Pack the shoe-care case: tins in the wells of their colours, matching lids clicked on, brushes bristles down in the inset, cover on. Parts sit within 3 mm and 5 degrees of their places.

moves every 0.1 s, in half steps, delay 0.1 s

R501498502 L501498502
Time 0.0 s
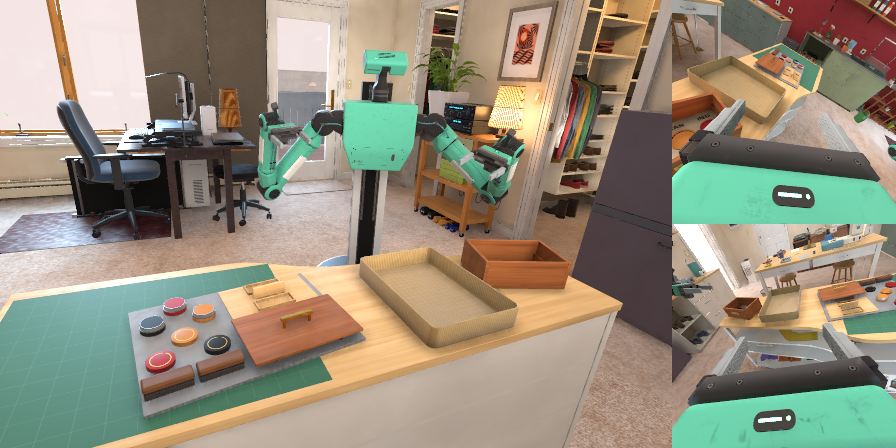C521 R464558612557527422418508443110e424627697 L619568568425529441434477572110e681612669

B502498499
B508494498
B517488495
R495502497 B526481493
B534475490
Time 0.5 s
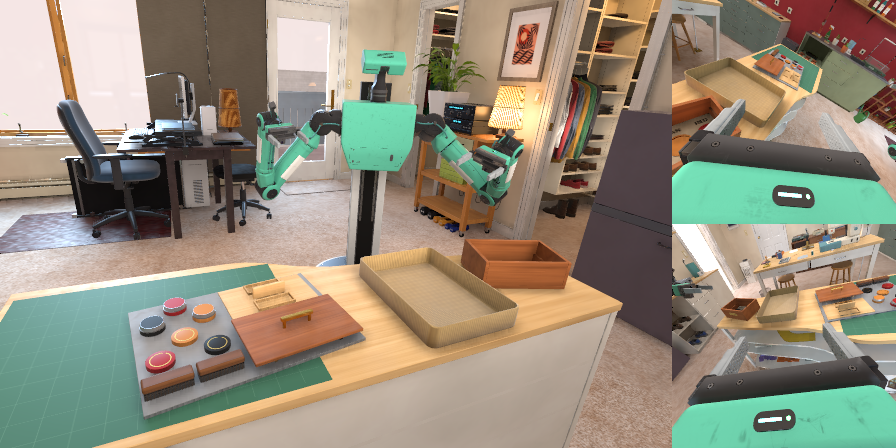C521 R460558609556527422418507444110e421627694 L615568564424529441435477572110e679612664

B540469489
B546465487
B550462486
B554459484
B556457484
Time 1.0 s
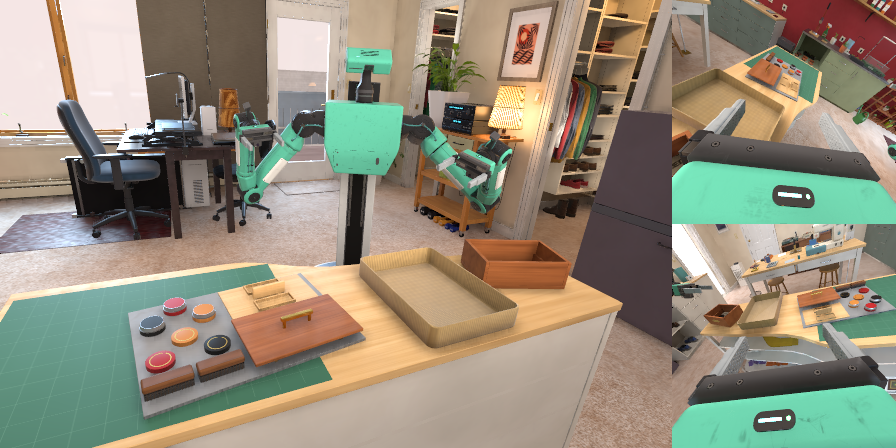C521 R437558590553527419415507447110e404627678 L591568538422529445438477575110e660612638

B557456483
B556457484
B554459484
B551461485
B546465486
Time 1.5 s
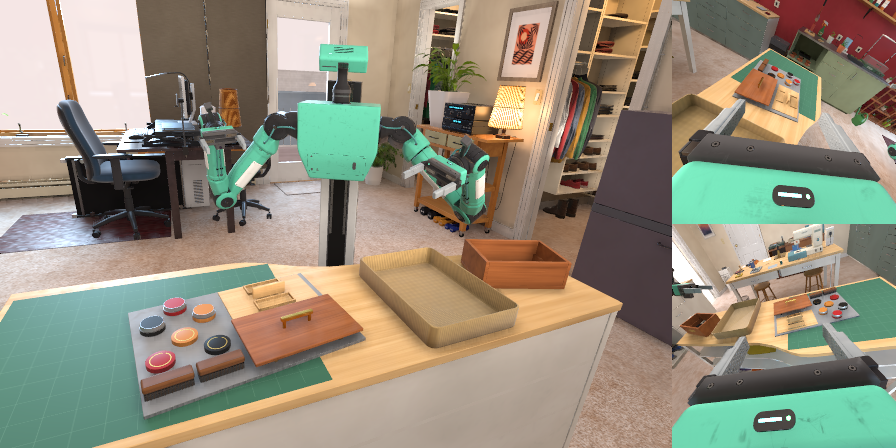C521 R408559568548527417412508452110e380627658 L557568507419529450443477579110e633612602

B540469488
B534474490
B526481493
B518487495
B509493497
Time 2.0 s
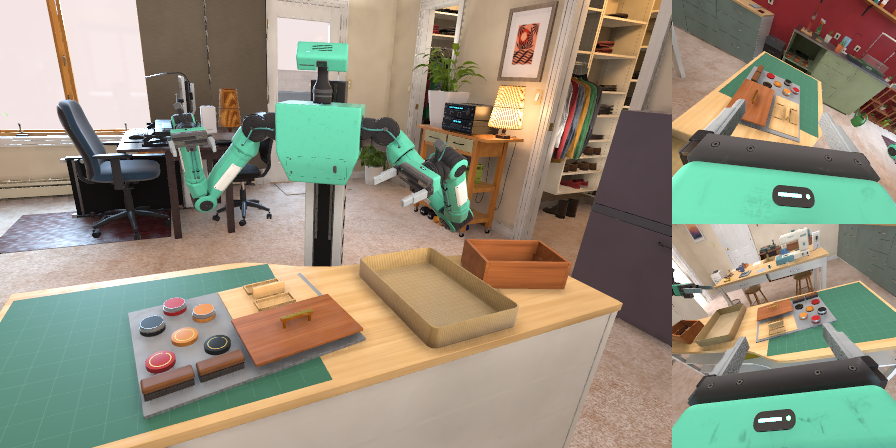C521 R389559555545527415411508455110e363627645 L536568489417530453446477581110e613612579

hold
B501500500
B502499500
B503498500
B503497499
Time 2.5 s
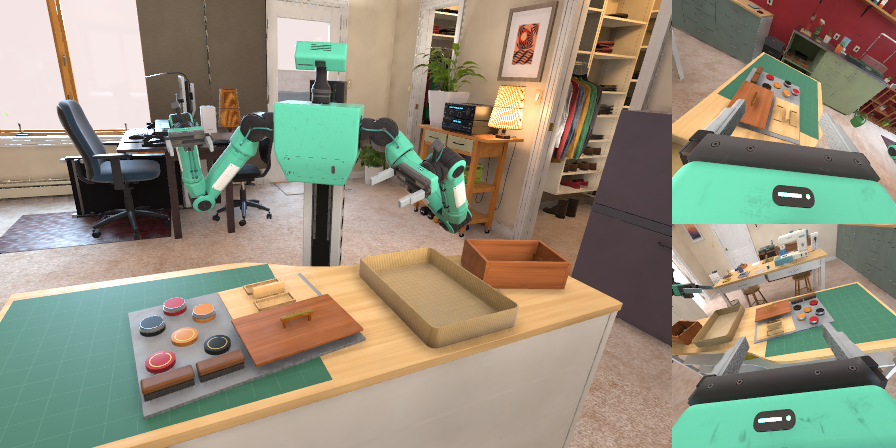C521 R387558554544527415411507456110e360627643 L534568487417529453446477581110e610612576

B504497499
B505496498
B506496498
B507495498
B507495498
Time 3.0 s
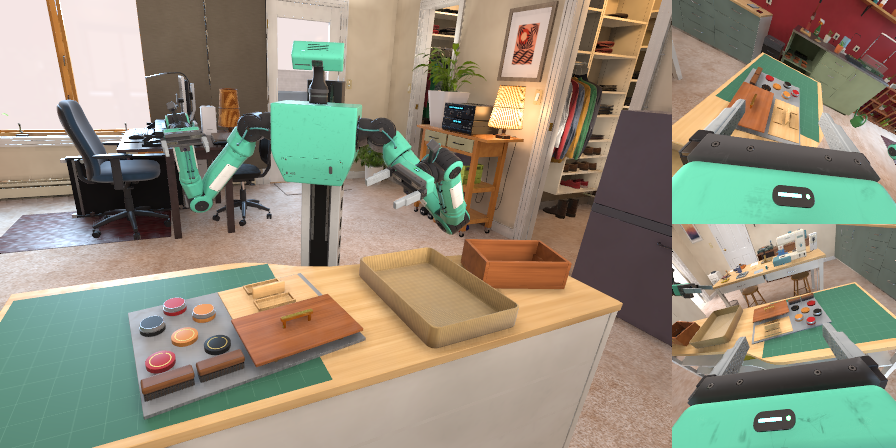C521 R384558552544527414410508456110e358627642 L531568484417529453446477581110e608612574

B507494498
B508494498
B508494498
B509494498
B509493497
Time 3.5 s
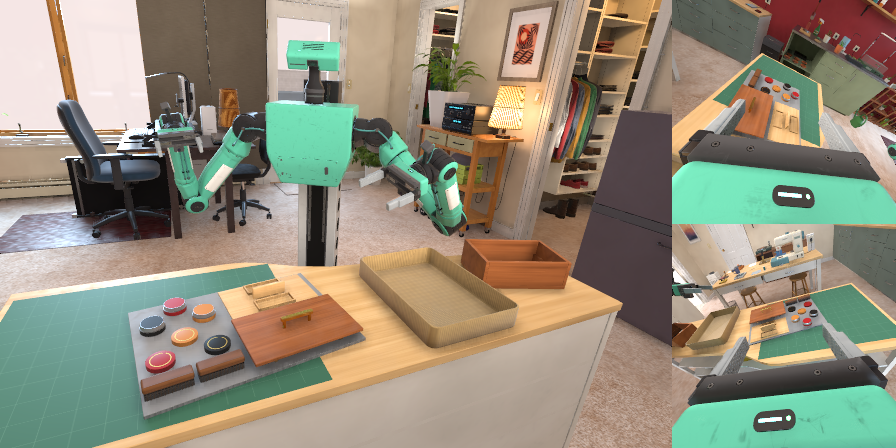C521 R380559549543527414410508457110e355627639 L526568480416529454447477582110e604612569

B509493497
B509493497
B509494498
B509494498
B508494498
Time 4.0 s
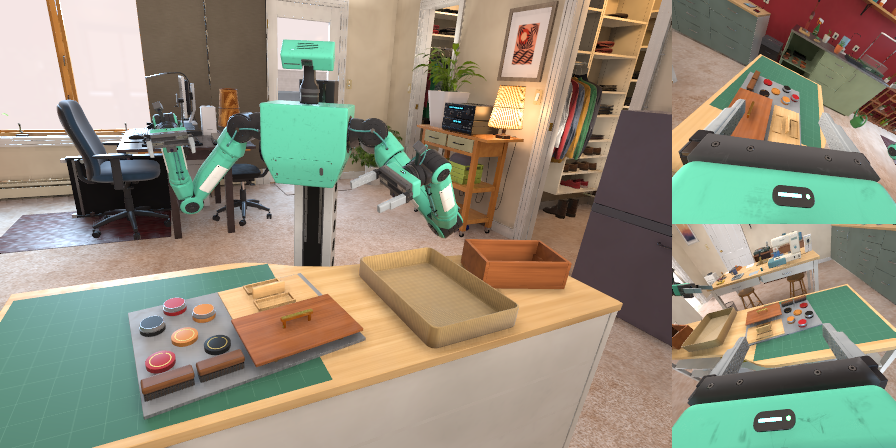C521 R375559546543527414410508458110e351627636 L520568476416529455448477582110e599612564

B508493497
B508494497
B508494498
B507495498
B506495498
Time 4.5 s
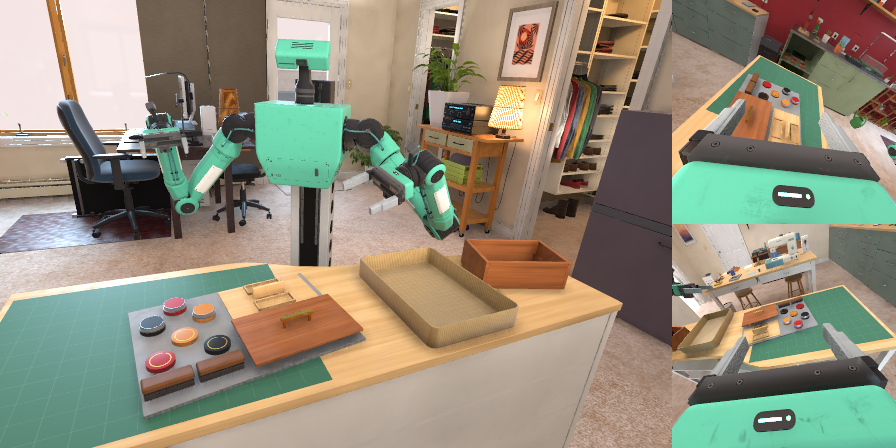C521 R370559544542527413409508459110e347627634 L515568472415529455448477583110e595612559

B506496498
B505496499
B504497499
B503498499
B503498499
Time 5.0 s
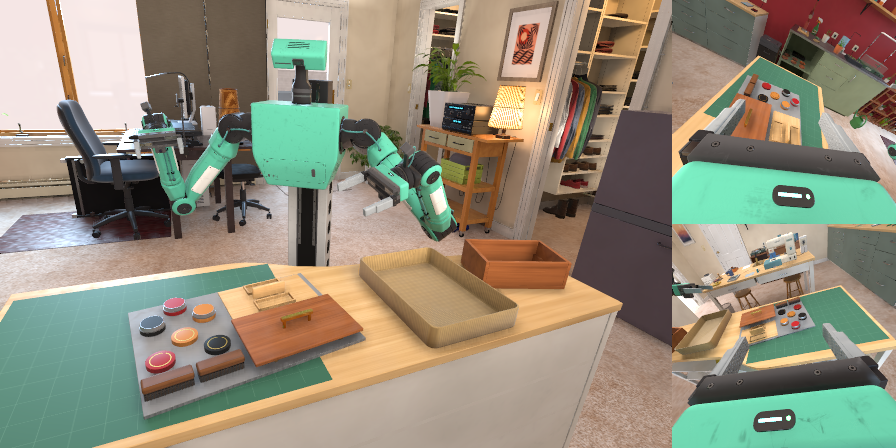C521 R367559542541527413409508459110e344627632 L512568469415529456449477583110e592612556

hold
hold
hold
hold
B501500500
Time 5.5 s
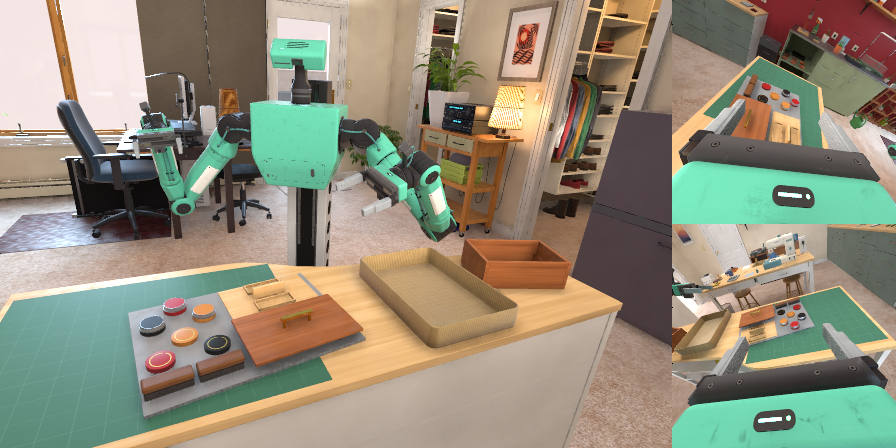C521 R367558541541527413409508459110e343627632 L511568469415529456449477583110e591612555

B501499500
B502499500
B502499499
B502499499
B502498499
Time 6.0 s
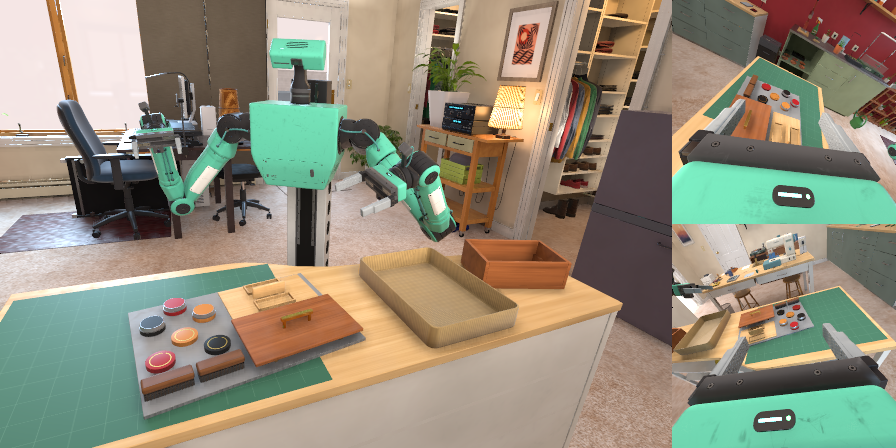C521 R366558541541527413409508459110e343627631 L510568468415529456449477583110e590612555

B502498500
B503498499
B503498499
B503497499
B503497499
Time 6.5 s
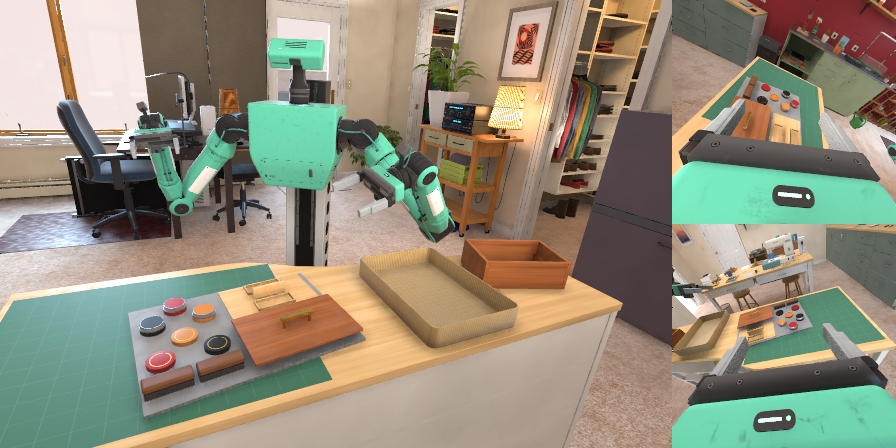C521 R364558540541527413409508460110e342627631 L509568467415529456449477583110e589612553

B504497499
B504497499
B504497499
B504497499
B504497499
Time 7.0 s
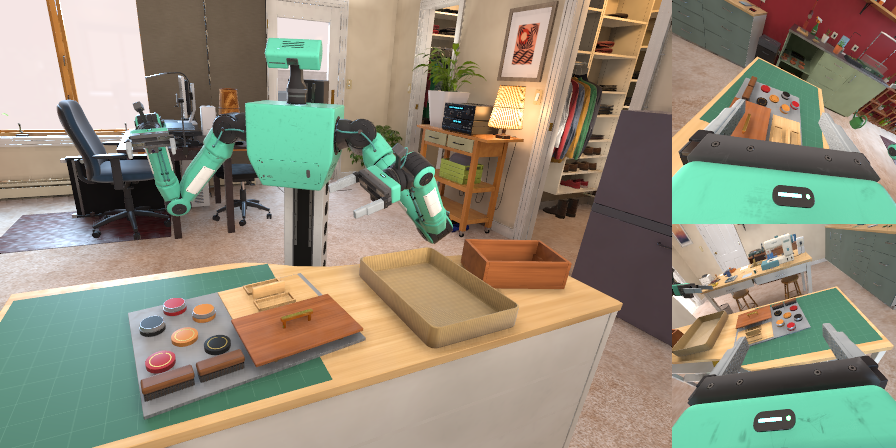C521 R362559539541527413409508460110e340627630 L506568465415529457450477583110e587612551

B504497499
B505497499
B505497499
B505497498
B504496498
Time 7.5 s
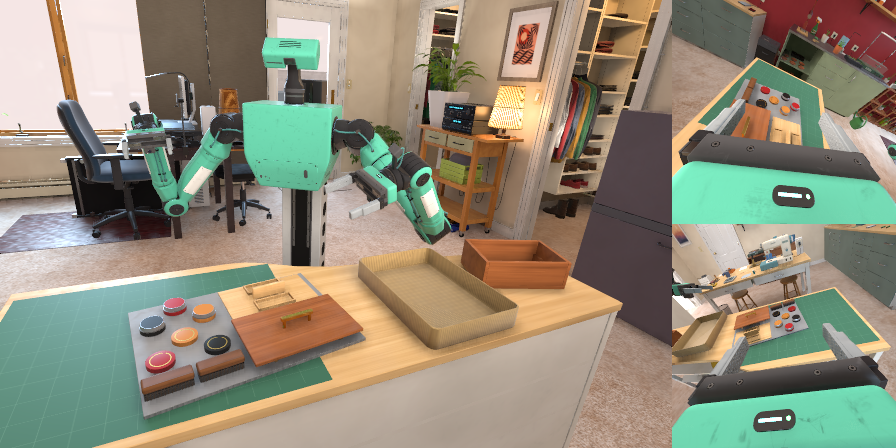C521 R360559537540527413409508460110e338627628 L504568463415529457450477583110e585612549

B504496499
B504496499
B505497499
B505497498
B505497499
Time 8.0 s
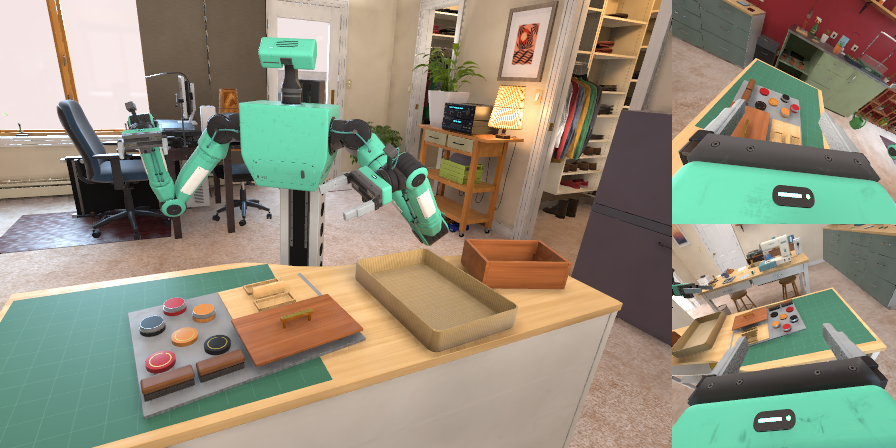C521 R357558536540527412408508461110e336627627 L500568461414529457450477584110e582612546

B504497499
B504497499
B504497498
B504497499
B504497499
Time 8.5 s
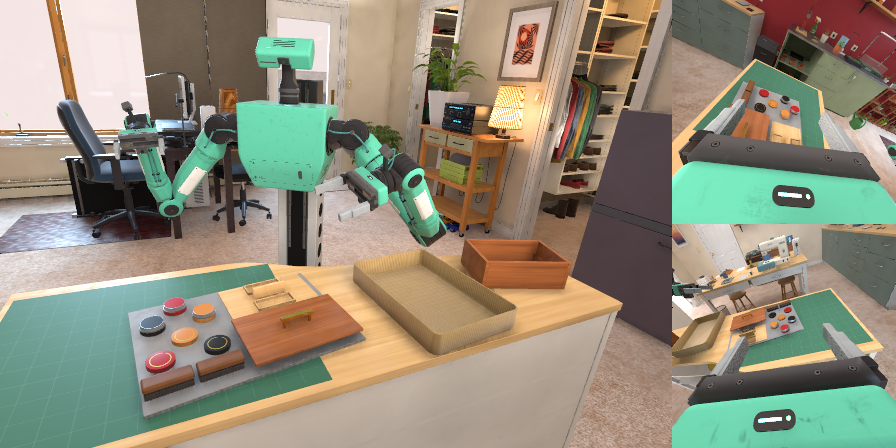C521 R355558535539527412408508461110e334627626 L498568459414529458451477584110e580612544

B504497499
B503497499
B503498499
B503498499
B503498499
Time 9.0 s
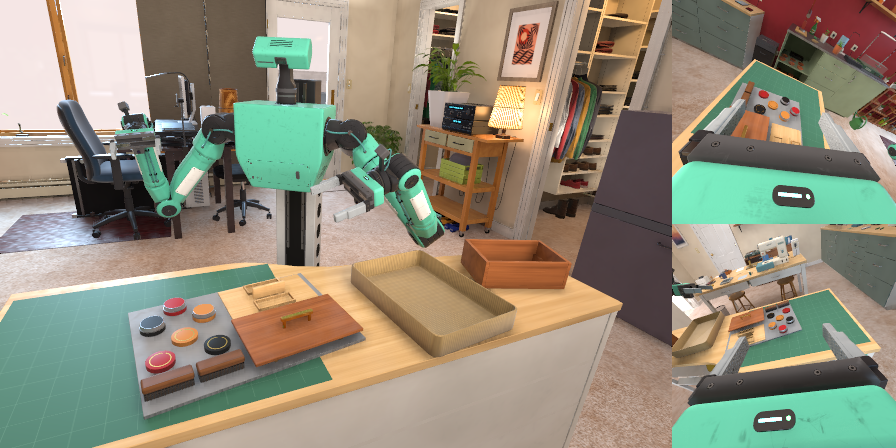C521 R353558534539527412408508462110e332627624 L495568457414529458451477584110e577612542

hold
B502499499
B502499499
B502498500
hold
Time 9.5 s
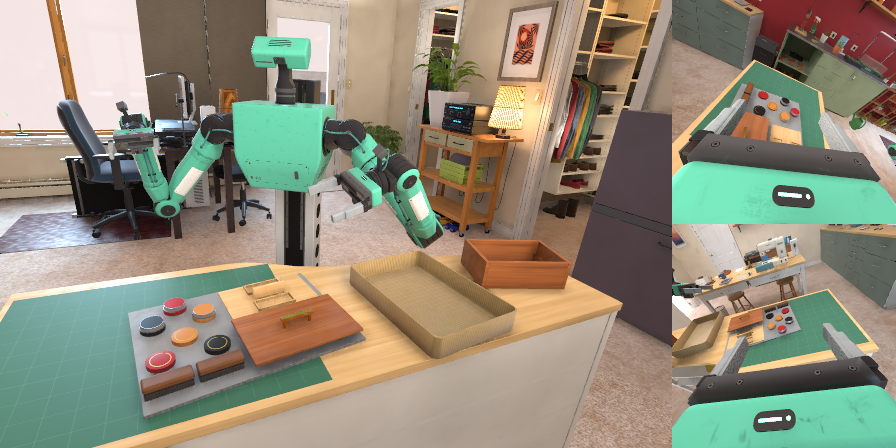C521 R351558533539527412408508462110e331627624 L494568456414529458451477584110e576612541

hold
B494504501
B489507502
hold
hold
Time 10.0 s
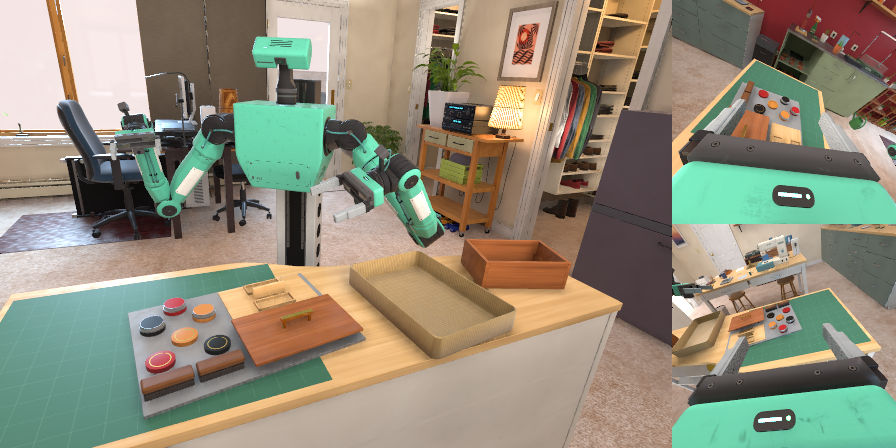C521 R354558535539527412408508461110e332627625 L496568459414529458451477584110e578612543

hold
hold
hold
hold
hold
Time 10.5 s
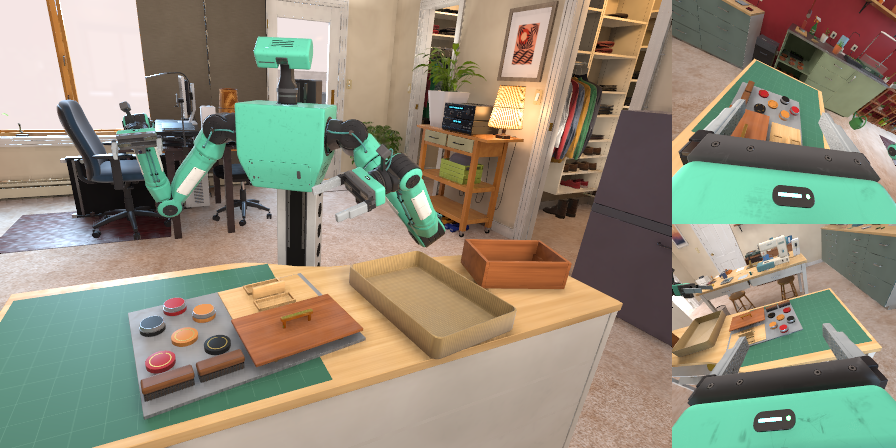C521 R354558534539527412408508461110e333627625 L497568458414529458451477584110e578612543

hold
hold
hold
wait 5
R501494502 L501494502
R501484502e500484500 L501484502e499484498
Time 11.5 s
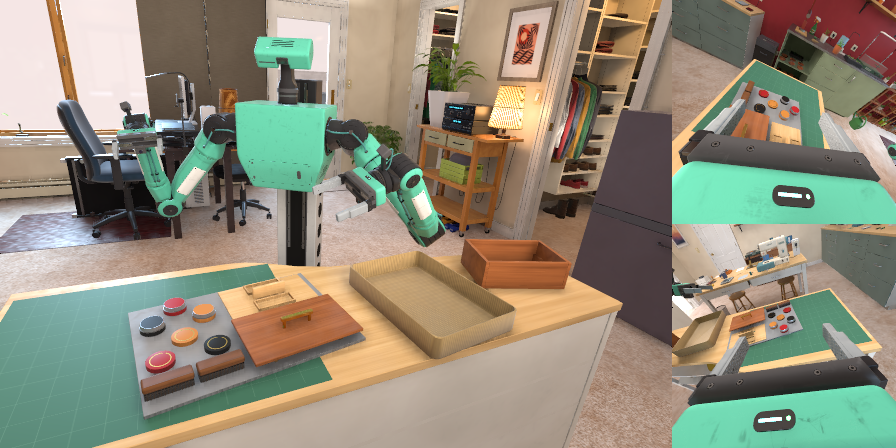C521 R354558534539527412408508461110e333627625 L497568459414529458451477584110e578612543

R501468502e503468501 L501468502e500468500
R501452504e500454500 L501452504e499454498
R501444504e490448495 L501442504e500450494
R499446503e490450495 L501444502e499452492
R498454501e497454497 L500452500e499456496
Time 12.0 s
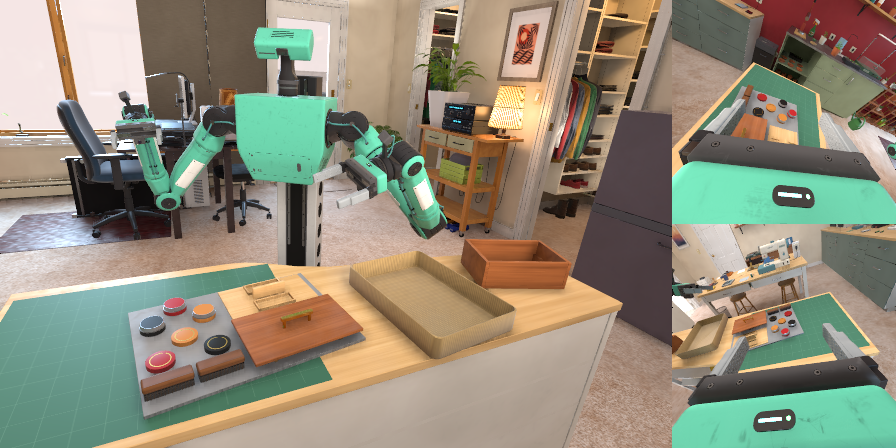C521 R354549535539527412408507461110e332618625 L497559459414529458451477584110e579603543

R501456502e502458499 L499458503e498458501
R501454504e500456500 L501456502e500456500
R501456504e500456500 L501456502e500458500
R501458502e502458499 L501458502e498458501
R501468502e512466504 L499468503e497464505
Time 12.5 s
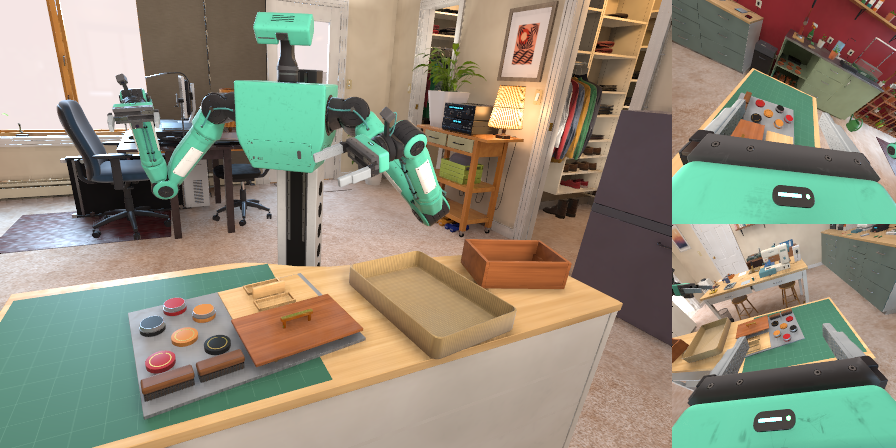C521 R354538535539527412408508461110e331606625 L497547458414529458451477584110e579591542

R501482502e512480504 L501480502e497478505
hold
hold
L501498502
hold
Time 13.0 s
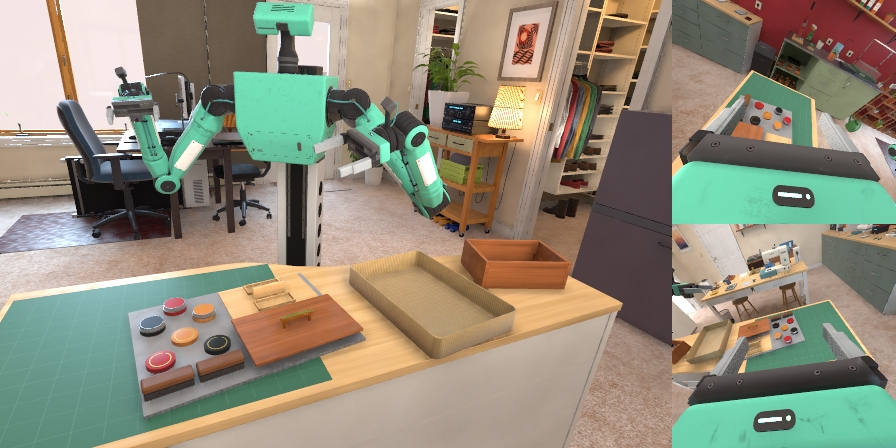C521 R354534534539527412408508461110e333602626 L497543458414529458451477584110e578587543

hold
B504494500
B512483499
B522470498
B529460497
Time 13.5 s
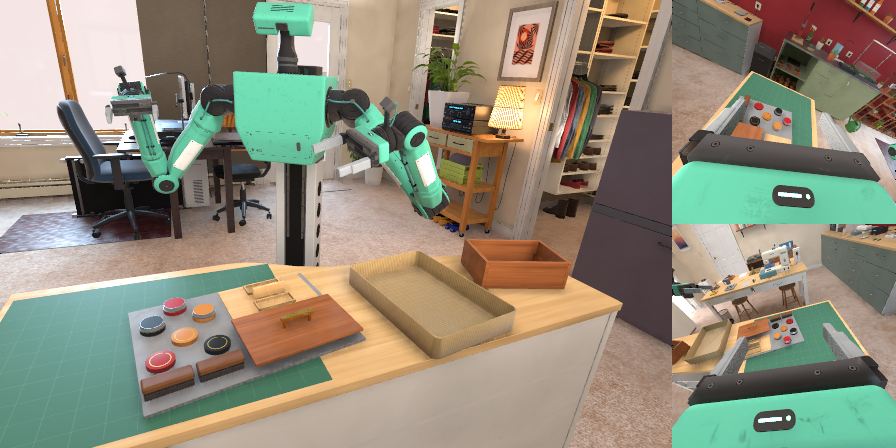C521 R352533534539527412408507461110e330602624 L495543458414529458451477584110e575587542

B532456497
B531458498
B525466498
B516478499
hold
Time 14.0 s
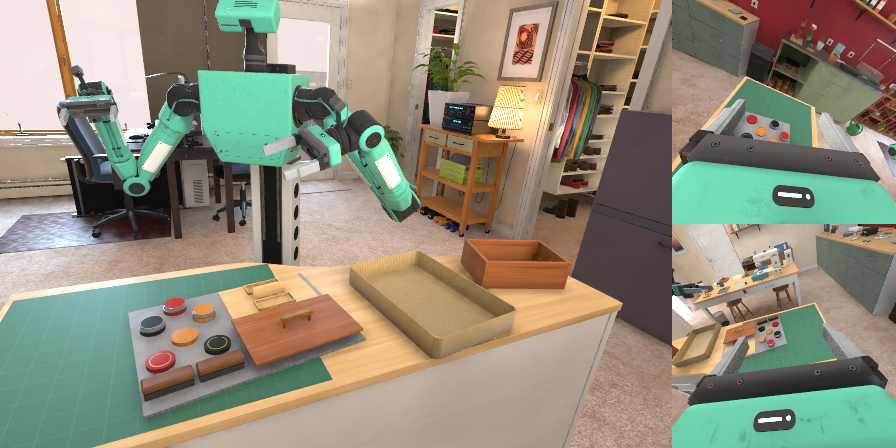C521 R326534523538527412408508462110e307602615 L468543446414530459452477584110e552587530

hold
hold
hold
hold
hold
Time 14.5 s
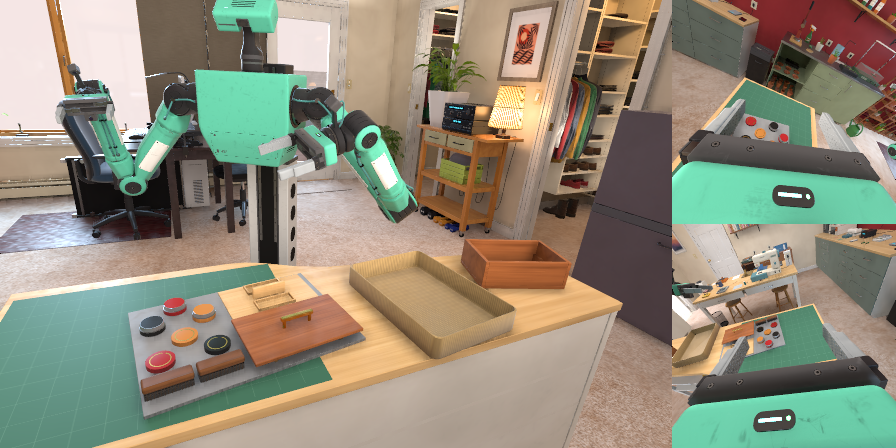C521 R325533523538527412408507462110e304602614 L467543446414529459452477585110e549587529

hold
hold
hold
hold
L490516501503498495500
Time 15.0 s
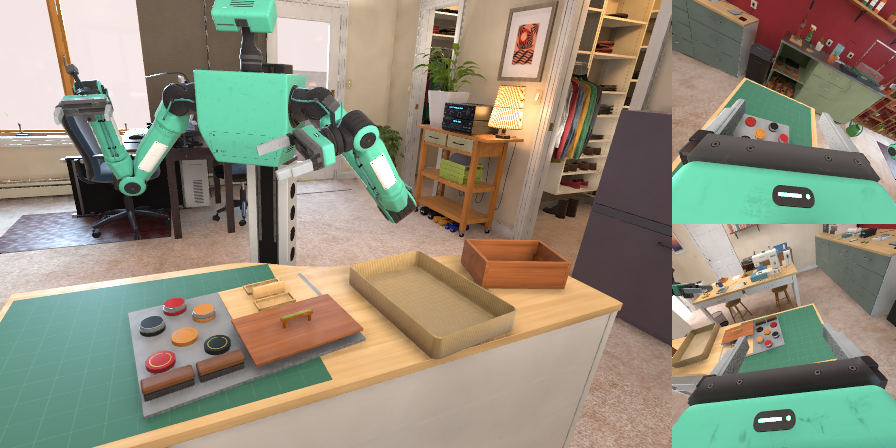C521 R324533523538527412408507462110e304602614 L466543445414529459452477585110e549587529

L478538503507494489500
L461566502511488482500
L450588502515484476460
L442602502518484473500e477512487
L442604504518484473500e464518480
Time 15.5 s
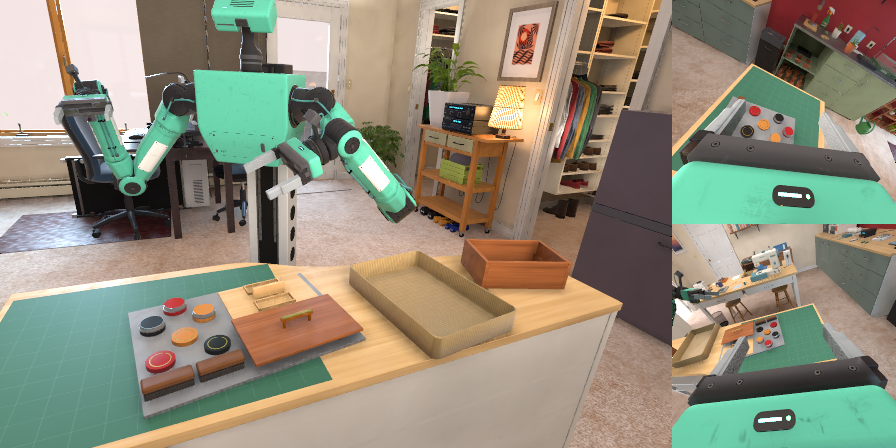C521 R324533523538527412408508462110e304602614 L459556445421543455443477579100e549587529

L442604504518482471500e454520477
L442604504518482471500e449522475
L442602504518482471500e441524473
L443606506518482471500
L443602506518482471500
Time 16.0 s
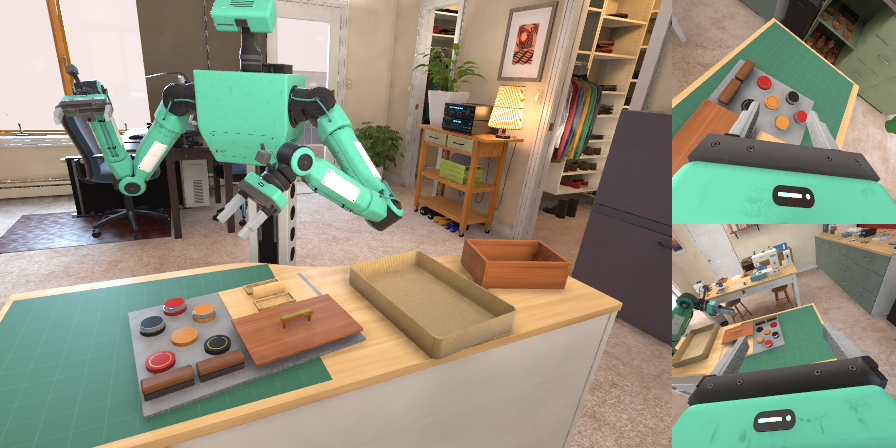C521 R324534523538527412408508462110e304602614 L444584446442568454426482565070e537592523

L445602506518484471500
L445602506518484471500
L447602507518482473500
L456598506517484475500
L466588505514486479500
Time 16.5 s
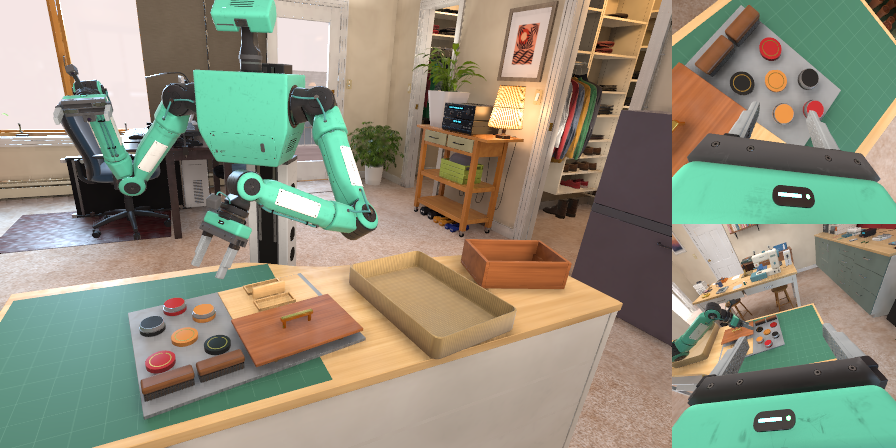C521 R324534523538527412408508462110e304602614 L430611447469586460414493550070e518598517

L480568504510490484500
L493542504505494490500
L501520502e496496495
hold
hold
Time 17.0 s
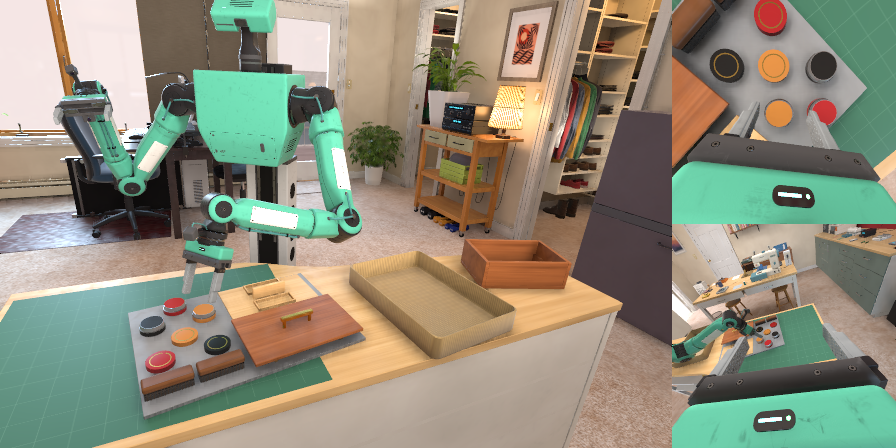C521 R324534523538527412408508462110e304602614 L424627448484592465410500543070e508600516

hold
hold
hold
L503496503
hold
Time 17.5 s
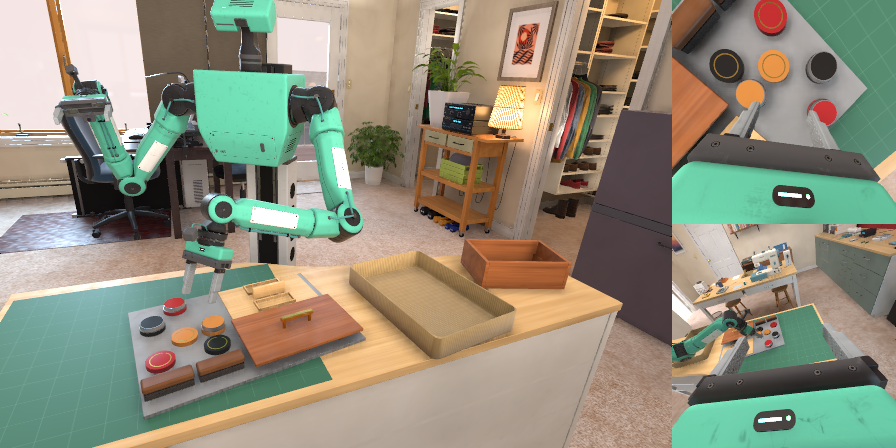C521 R324534523538527412408508462110e304602614 L424627447484592465410500543070e509599515

hold
hold
L515496489500502500500
L530496471500506500500
L547502453500508500500
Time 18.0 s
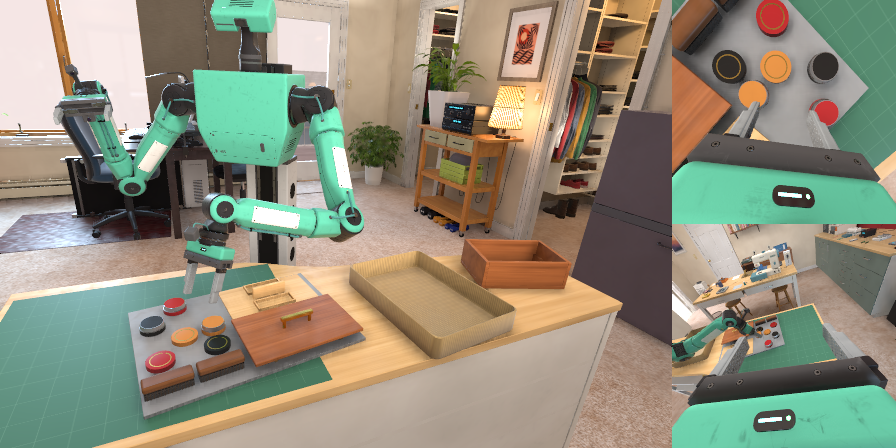C521 R324534523538527412408508462110e304602614 L426627446483592465410500544070e510599515

L554512446500510500500
L541518459500508500500
L522524478498506501500
L507524496
L504522501
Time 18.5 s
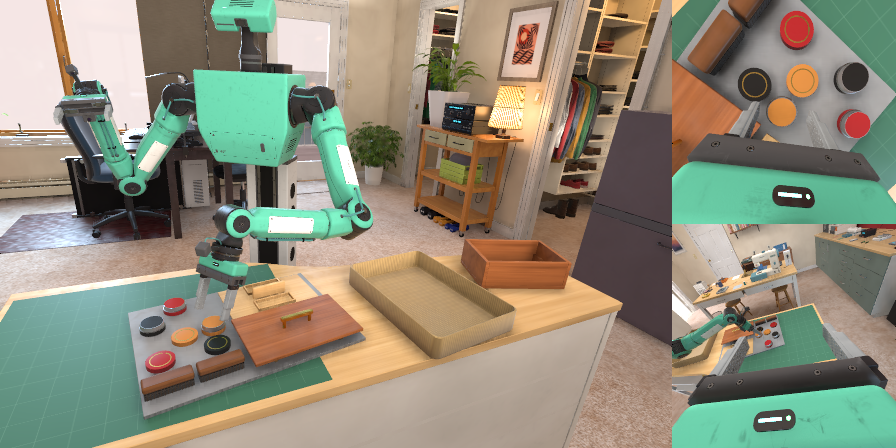C521 R324534523538527412408508462110e304602614 L435631436481592467414500550070e515595513

L503524501500500500500
L500528500
L501522502
L501512502
L501504502
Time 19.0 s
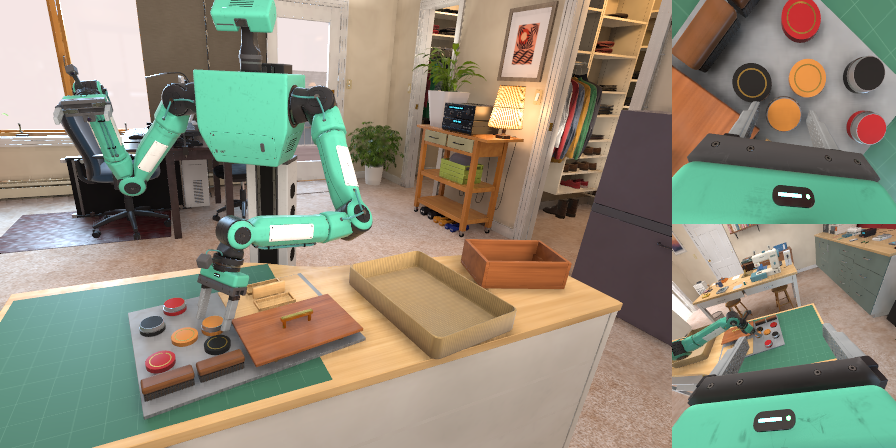C521 R324534523538527412408508462110e304602614 L436637436481592467414500550070e515597515

L501502502
hold
L501498502500500500472
hold
hold
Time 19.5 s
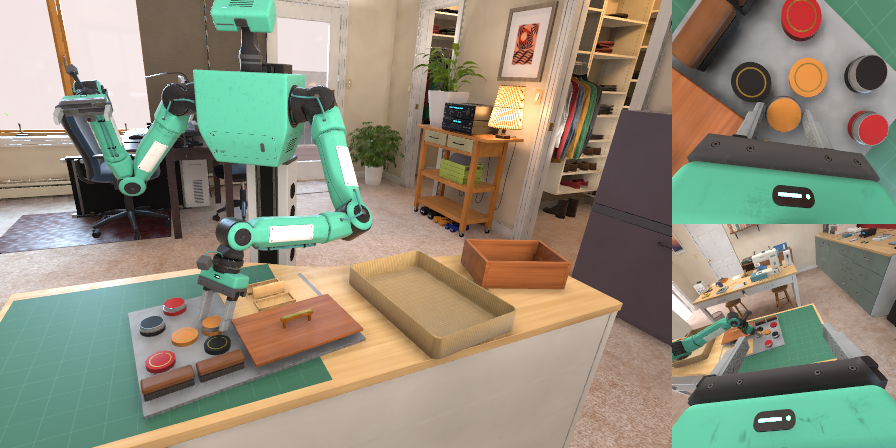C521 R324534523538527412408508462110e304602614 L436638436481592467414500550053e515597515

L503498501
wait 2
L503480501
L508458504
L524430509500494500500
L546418518500486500500
